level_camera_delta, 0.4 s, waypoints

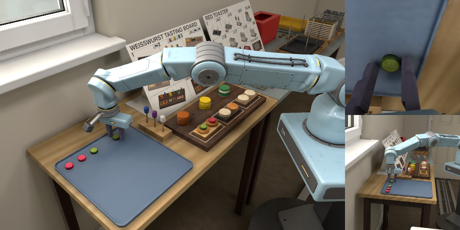R -209 625 778, 0 100 0, -93 0 36, 34. Camera 647, 0 57 82, 100 0 0

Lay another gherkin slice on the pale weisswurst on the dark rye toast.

R500502499500500500493
